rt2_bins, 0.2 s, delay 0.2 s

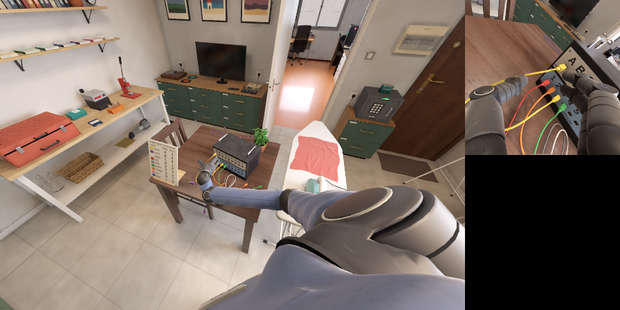R 902 -353 882, 77 -49 -41, -29 -84 46, 63, tips 0 -40 177, 15 46 178, -15 46 178. Base. Camera 126 -51 1732, 61 -39 -69, -54 -84 0

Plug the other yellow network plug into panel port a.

0 128 128 128 128 128 128 181 128 133 127 128 128 128 128 128 128 128 128 128
